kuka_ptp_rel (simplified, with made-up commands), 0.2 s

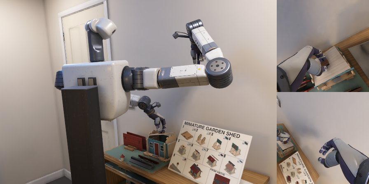R joints 86 96 -40 121 98 -96 27, 364 -423 589, 0 0 -100, 100 0 0, 14, tips 15 32 124, 23 61 126, 6 61 125, -10 40 66, -21 39 59. L joints 70 4 -100 86 47 -55 76, 475 -168 168, -23 -16 -96, -90 41 14, 16, tips 16 -32 124, 24 -63 125, 7 -63 125, -10 -43 56, -22 -42 51. Torso joints 920. Base. Camera -943 -630 668, 91 39 -15, 38 -92 -7

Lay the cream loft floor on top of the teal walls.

R: PTP_REL {A1 -0.02, A2 0.20, A3 -0.10, A4 0.08, A5 0.06, A6 0.19, A7 -0.06}
R: GRIP(14.4)
L: PTP_REL {A1 0.86, A2 -2.94, A3 -2.46, A4 -1.94, A5 -0.89, A6 -2.63, A7 0.74}
L: GRIP(1.2)
